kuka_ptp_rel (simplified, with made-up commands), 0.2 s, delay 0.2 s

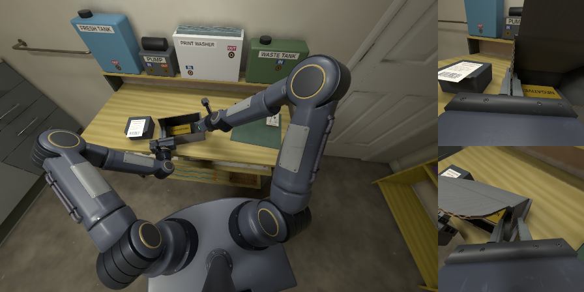R joints -9 36 9 113 33 -14 122, 551 -23 117, 66 38 -65, 50 -87 0, 29. L joints 25 63 24 124 -11 -90 138, 559 167 93, 100 2 -1, 2 -100 0, 2. Torso joints 434. Base. Camera 41 -14 674, 53 -11 -84, -21 -98 0

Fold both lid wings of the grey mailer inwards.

R: GRIP(28.3)
L: PTP_REL {A1 -0.07, A2 0.46, A3 0.11, A4 -0.32, A5 -0.08, A6 -0.50, A7 0.10}
L: GRIP(0.0)
